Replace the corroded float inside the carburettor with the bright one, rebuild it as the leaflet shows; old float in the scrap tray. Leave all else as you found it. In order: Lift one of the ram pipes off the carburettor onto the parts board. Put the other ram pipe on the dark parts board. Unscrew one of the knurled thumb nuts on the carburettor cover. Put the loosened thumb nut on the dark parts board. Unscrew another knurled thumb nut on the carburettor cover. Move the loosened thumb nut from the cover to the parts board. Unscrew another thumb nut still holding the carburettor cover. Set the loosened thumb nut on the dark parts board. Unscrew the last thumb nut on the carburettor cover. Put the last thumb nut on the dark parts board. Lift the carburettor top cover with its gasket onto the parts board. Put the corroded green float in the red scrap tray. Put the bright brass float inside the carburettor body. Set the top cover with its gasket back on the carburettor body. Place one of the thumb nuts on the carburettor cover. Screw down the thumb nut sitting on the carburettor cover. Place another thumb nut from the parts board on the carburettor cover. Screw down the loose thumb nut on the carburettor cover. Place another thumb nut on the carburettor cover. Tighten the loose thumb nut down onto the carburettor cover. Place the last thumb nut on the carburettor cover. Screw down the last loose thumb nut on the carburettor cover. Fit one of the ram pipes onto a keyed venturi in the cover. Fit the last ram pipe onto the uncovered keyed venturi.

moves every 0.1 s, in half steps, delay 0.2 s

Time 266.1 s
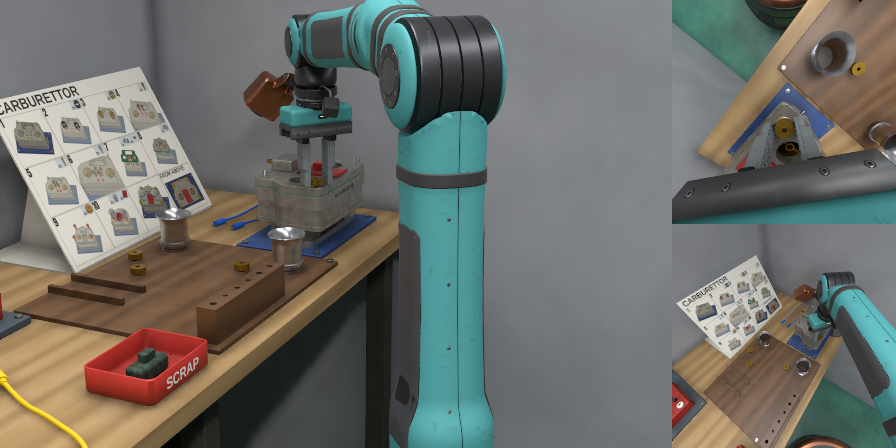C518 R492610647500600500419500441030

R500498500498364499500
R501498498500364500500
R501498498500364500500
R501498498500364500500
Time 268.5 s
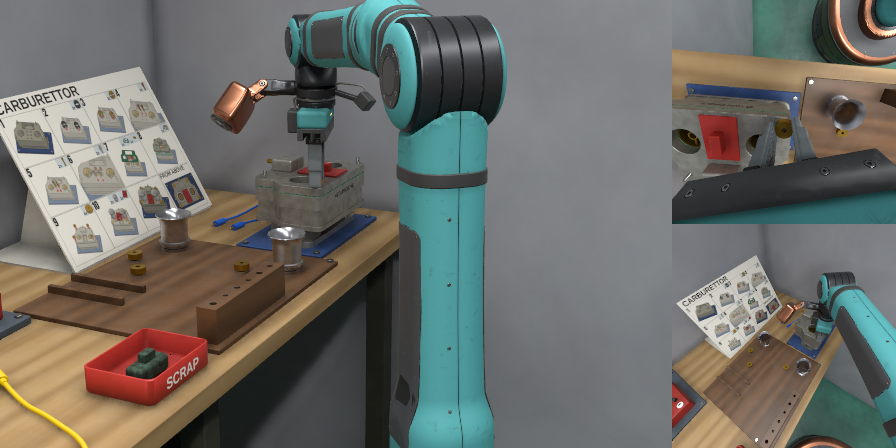C518 R492610647500600500480500402022

R501498498500638500500
R501498498500636500500
R501498498500636500500
R501498498500636500500
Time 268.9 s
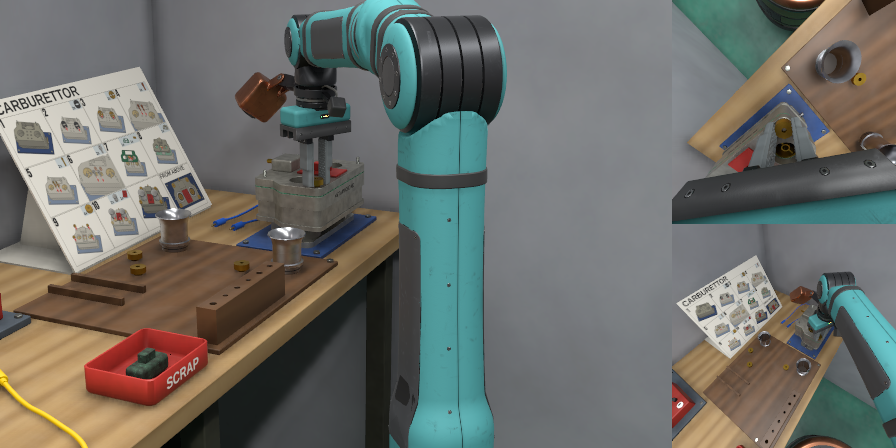C518 R492610647500600500415500447022

R501498498500636500500
R501498498500636500500
R501498498500636500500
R501498498500638500500
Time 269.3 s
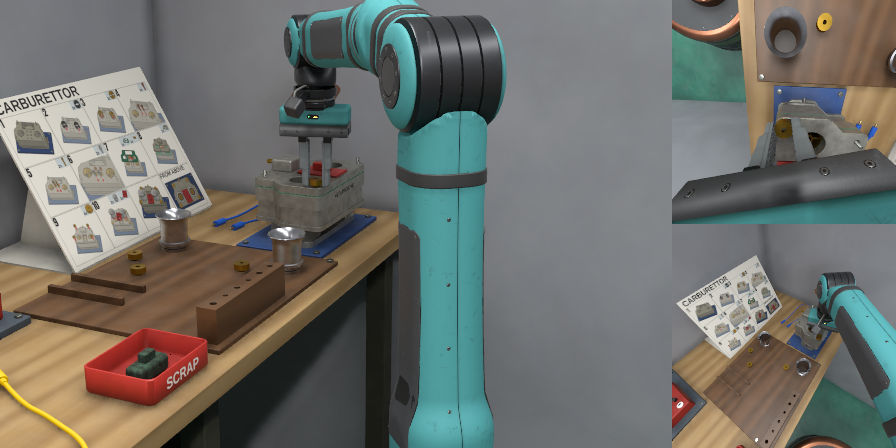C518 R491610647500600500403500524022

R501498498500638500500
R501498498500636500500
R501498498502636501500
R501498498502636501500
